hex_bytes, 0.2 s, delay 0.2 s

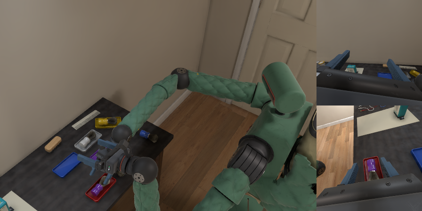R -176 1213 846, -42 63 -65, -84 0 55, 66. L -173 904 742, -90 7 43, 43 30 85, 110. Camera 1306, 4 67 74, 100 -7 0

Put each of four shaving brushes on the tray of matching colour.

76A7F99077DE7F67FF6567FF802804800800800000
